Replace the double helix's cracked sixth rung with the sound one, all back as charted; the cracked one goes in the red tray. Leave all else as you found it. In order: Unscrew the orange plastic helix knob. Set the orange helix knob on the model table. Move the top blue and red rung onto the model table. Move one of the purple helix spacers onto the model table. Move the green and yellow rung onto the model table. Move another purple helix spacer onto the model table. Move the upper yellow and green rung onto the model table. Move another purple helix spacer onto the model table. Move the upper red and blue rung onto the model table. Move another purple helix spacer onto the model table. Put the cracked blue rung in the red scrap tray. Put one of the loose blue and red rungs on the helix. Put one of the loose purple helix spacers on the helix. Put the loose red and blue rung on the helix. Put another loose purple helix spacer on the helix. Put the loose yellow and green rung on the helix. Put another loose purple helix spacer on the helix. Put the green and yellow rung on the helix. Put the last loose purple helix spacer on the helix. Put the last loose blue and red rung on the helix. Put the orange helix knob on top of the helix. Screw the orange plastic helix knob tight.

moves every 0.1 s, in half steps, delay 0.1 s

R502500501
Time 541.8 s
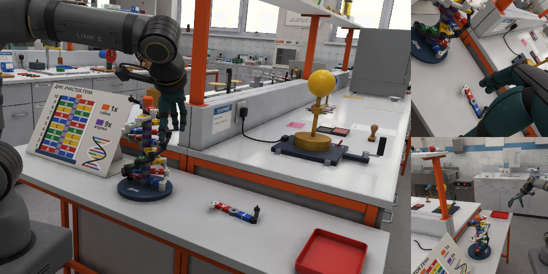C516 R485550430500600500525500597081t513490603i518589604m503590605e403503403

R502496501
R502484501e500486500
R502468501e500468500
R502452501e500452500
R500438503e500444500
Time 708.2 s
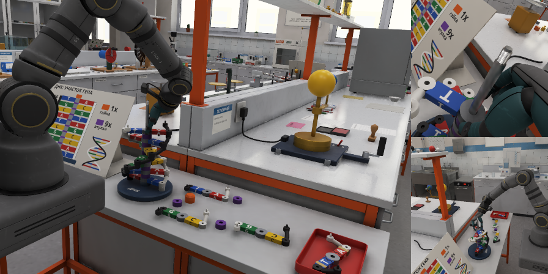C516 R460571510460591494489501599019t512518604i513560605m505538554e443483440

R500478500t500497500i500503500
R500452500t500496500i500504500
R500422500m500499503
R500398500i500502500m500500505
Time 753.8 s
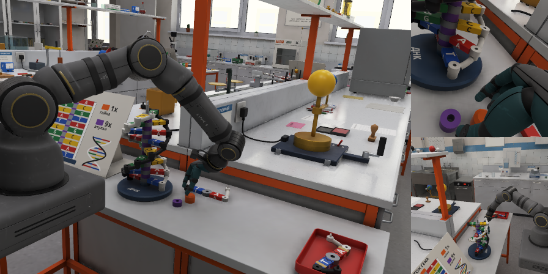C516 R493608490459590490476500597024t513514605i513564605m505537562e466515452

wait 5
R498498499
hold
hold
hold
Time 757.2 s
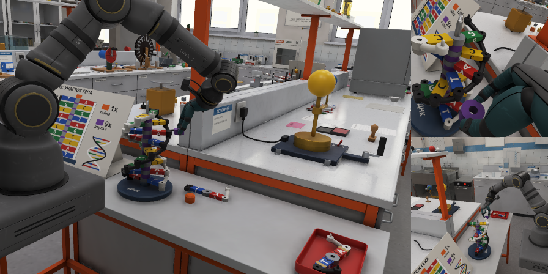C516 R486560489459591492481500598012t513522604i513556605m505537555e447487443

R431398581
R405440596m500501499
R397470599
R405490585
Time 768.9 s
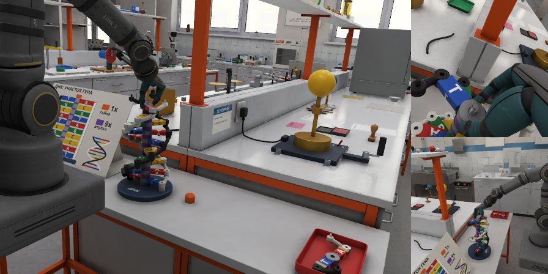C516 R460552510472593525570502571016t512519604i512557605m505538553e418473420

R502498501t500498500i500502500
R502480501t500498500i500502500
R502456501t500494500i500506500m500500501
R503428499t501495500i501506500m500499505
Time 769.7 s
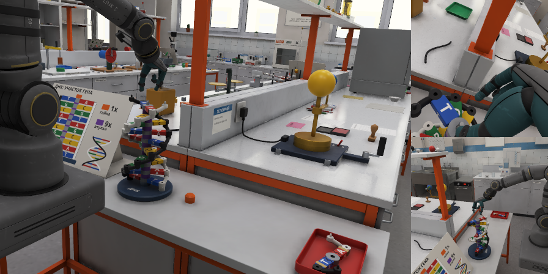C516 R462538510472593525570502571026t513513605i513565605m505537558e416473416

R615488463495500498500m500499503
R632522458493498497500m500500502
R634554459494494495500
R614594465494490495500
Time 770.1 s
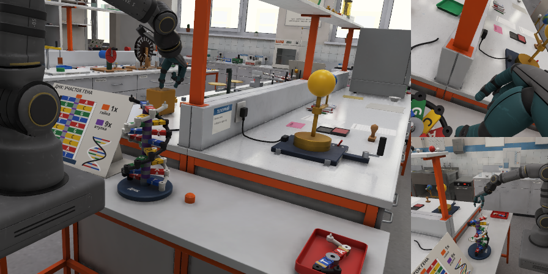C516 R479536504473594522570504571026t513513605i513566605m505536562e419473420

R586626473496484494500
R561648481496478494500
R543660486498470495500
R535666489498456495500
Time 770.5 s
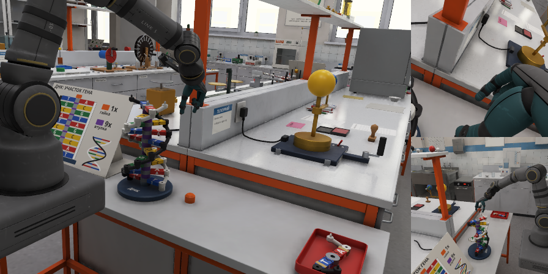C516 R492555500473595517563504578026t513513605i513566605m505537562e429476432

R532668492498442495500
R531670494498422495500
R528668495498408495500
R527658494500402496500
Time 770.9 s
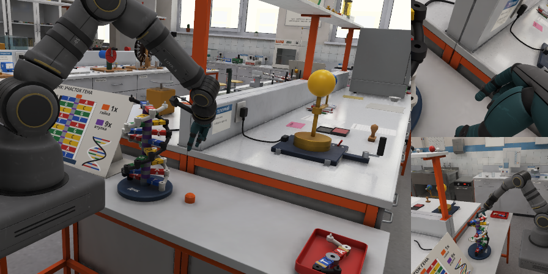C516 R497581499472596506534505594026t513513605i513566605m505537562e445486444

R522642495502408496500
R516612494502424496500
R511584496502444496500
R506550496501466498500
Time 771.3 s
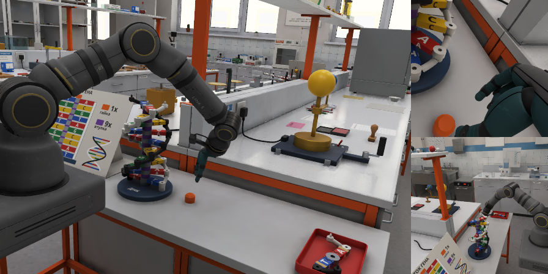C516 R501603498474596492487505599026t513513605i513566605m505537562e462507451

hold
R501508498
hold
hold
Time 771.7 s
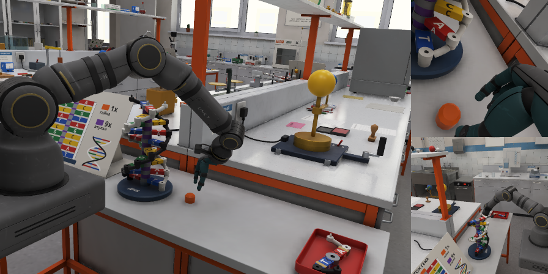C516 R501607497475596490477504597026t513513605i513566605m505537562e465514452

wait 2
Ri500501500m500500501
Rt500495501i501507501m499500510
Rt500486501i502515501m498511529
Rt500480499i504520499m498537540
Rt500482498i504517498m499549533
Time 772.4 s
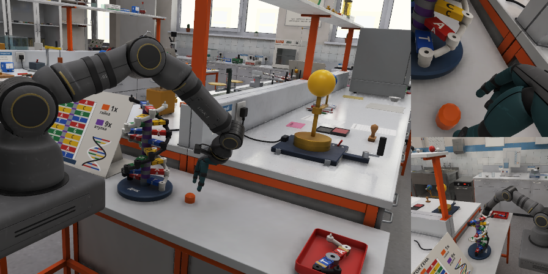C516 R501607497475596490477504597041t513505606i514576607m504539581e465514452

Rm500538517
Rm500524502
Rm500511499
Rt500499500
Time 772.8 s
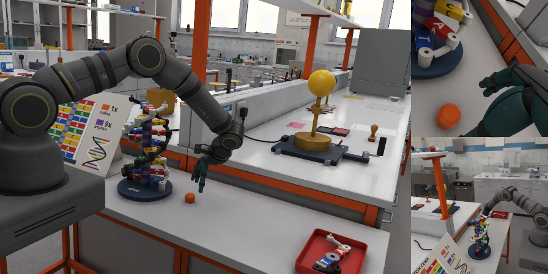C516 R501607497475596490477504597081t513490604i517588605m503585606e465514452

hold
R498502499t500508501i500495501m500495500
R496506500t500513501i500489501m500489500
R492510499i500489500m500489500
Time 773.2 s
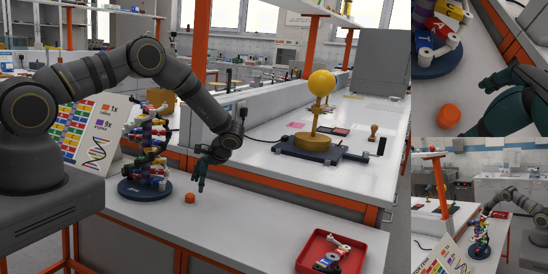C516 R501608497475596490477504597081t513492604i517584606m503587606e465514452

R490514498t500509501m500489500e496502509
R488514497t500507500i500493499m500488500
R488514497t500510499i500490500m500488500
R488514497t500501498i500495500m500495500
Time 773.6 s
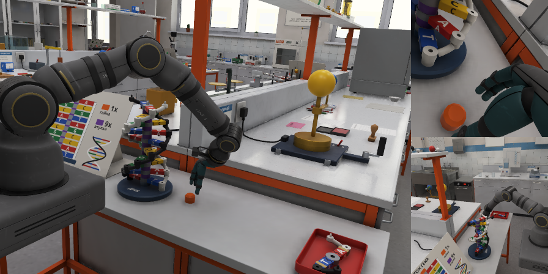C516 R500610497475596490477504597054t513506606i517573605m503572606e465514453

R488516497t500504499i500496500m500495500
R489516500i500497500
R490518498t500503500
R492520499t500501500i500499500
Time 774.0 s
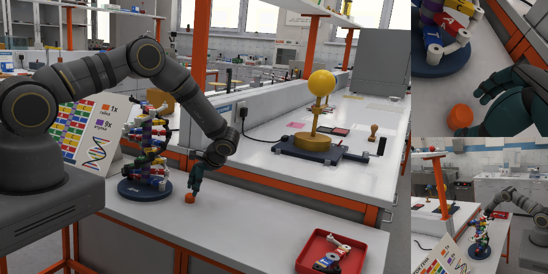C516 R498612497475596490477504597044t513510605i517567605m503566606e465515454

R495522498t500507499i500496499m500498499
R495522498t500501500i500499500m500500499
R496520498t500501500i501500500
R496516498t500503500i501496500m500496500
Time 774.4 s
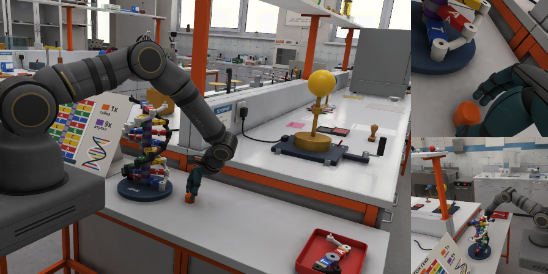C516 R497616496475596490477504597038t513514604i517564605m504565605e465516454

R498512499t500505500
Ri500495500
R500504500t500504500i500496500m500496500
Rt500504500i500496500m500496500
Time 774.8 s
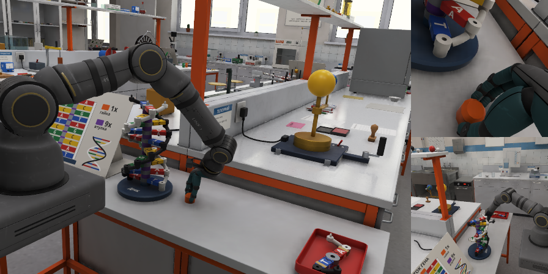C516 R496618496475596490477504597031t513517604i518560605m504561605e466517454

Rt500504500i500495500m500496500
R500490500t500499500i500501500m500496500
R500470500t500503500i499498500m500499500
R500436500t501510498i499495498m500499499
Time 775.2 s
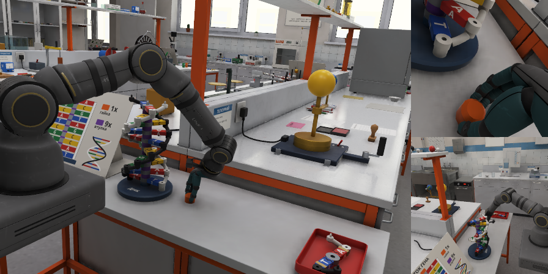C516 R496617496475596490477504597028t513517605i518558605m504557605e466517454

R500398500t501516497i499491498m500498499
R500364500t501512497i500493498
R500342500500502500500t501512497i500492498m500496499
R499330497t501513497i500491498
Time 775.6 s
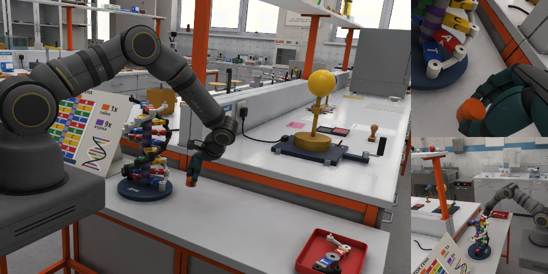C516 R497601496476596490477504597025t513520604i518558605m503558605e462508452

R500324496500504500500t501514496i500490497m500495498e440416471
R498322495500506500500
R495322496t501515496i499488497m500494498
R488324501499496502500
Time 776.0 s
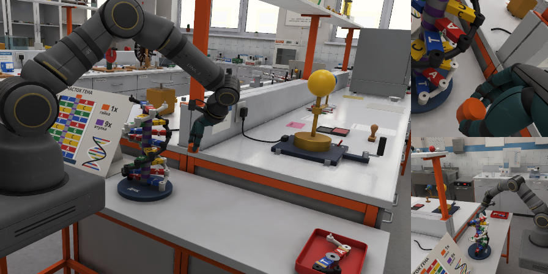C516 R496574496476597491479504598024t513521604i518557605m503557605e453494448

R473328512499478502500
R451338526499456502500
R425354546499430502500
R402382559499408502500
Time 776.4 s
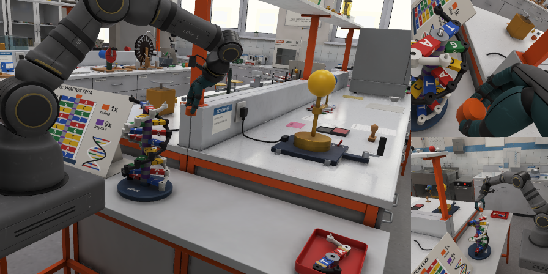C516 R492547498477597488467504594024t513521604i518557605m503557605e447487444

R380420567499392502500
R369462569499386502500
R369502564499390502500
R382526553500406500500
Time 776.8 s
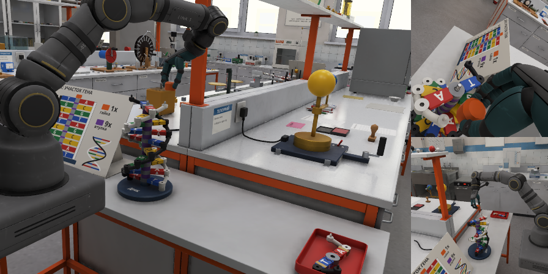C516 R474535508488597477422505562024t513521604i518557605m503557605e445490450

R406532539500428500500
R436526526502450501500
R463516514
R484508506
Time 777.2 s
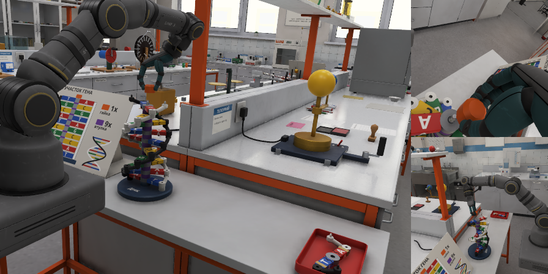C516 R460539514498597474404505527024t513521604i518557605m503557605e442494458

R495502502499496502500
hold
hold
hold
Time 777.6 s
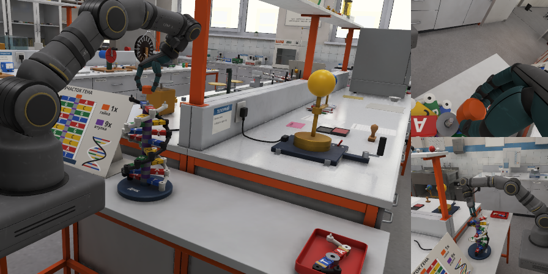C516 R458540514498596474403504524024t513521604i518557605m503557605e442495459

hold
R504506486506500501500
R509514475511500500500
R509518471513500501500e487470475
R508518477
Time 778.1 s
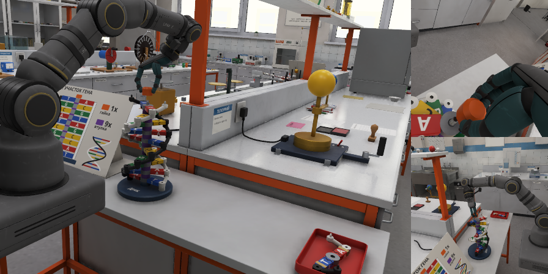C516 R459541513497597477403503524024t513521604i518557605m503557605e441493457

R504518486506500501500
R503518493
R502518496
R501518498
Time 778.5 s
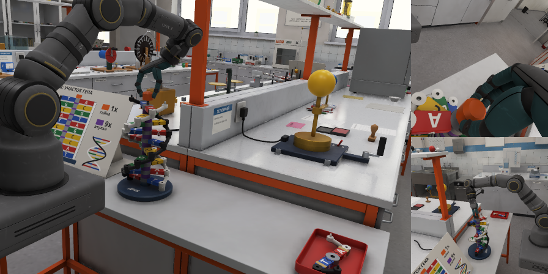C516 R460544510497598480403502524024t513521604i518557605m503557605e440490455

hold
hold
hold
hold
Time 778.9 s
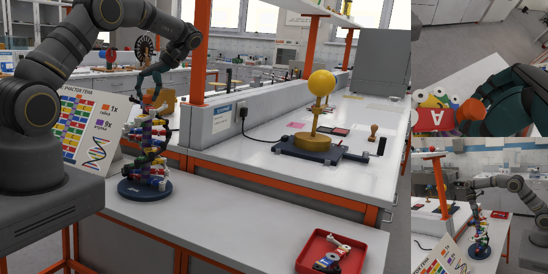C516 R460546510497598480403502524024t513521604i518557605m503557605e440490455

hold
R503500499500534500500
R503500499500570500500
R504500500500612500500
R505500498500638500500
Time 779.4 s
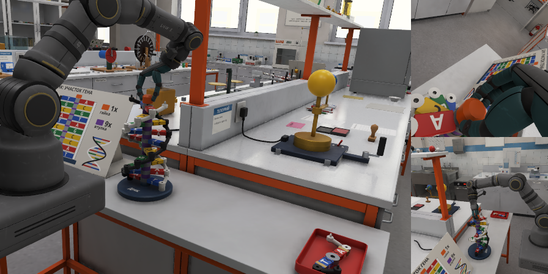C516 R460546510493598481410502543024t512520604i518557605m503557605e439488453

R505500498500652500500
R504500495500658500500
R504500495500662500500
R502500495502660501500
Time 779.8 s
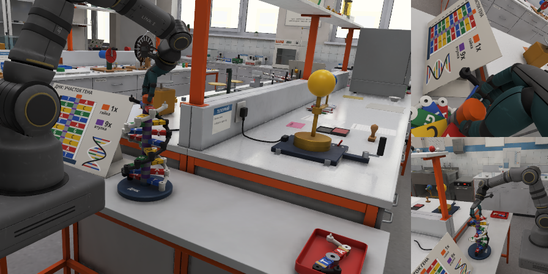C516 R460546510482598491469503595024t512520604i518557605m503556604e430478438

R502502495502642501500
R502502495503622499500
R502500496503608499500
R499500497501600498500
